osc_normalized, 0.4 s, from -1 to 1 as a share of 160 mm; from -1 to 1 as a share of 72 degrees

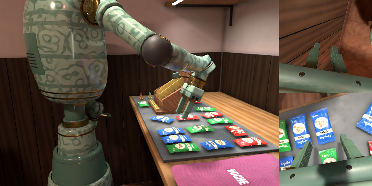R 266 -449 894, -37 20 -91, 52 85 -2, 65. L 205 230 646, 16 58 -80, -57 -61 -56, 26. Base. Camera -414 -1008 1179, 62 75 -22, 77 -64 -2

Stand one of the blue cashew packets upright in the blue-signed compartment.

[0.002, -0.006, -0.036, 0.019, -0.003, 0.036, -0.18, 0.000, 0.000, 0.000, 0.000, 0.000, 0.000, 0.52, 0.000, 0.000, 0.000]
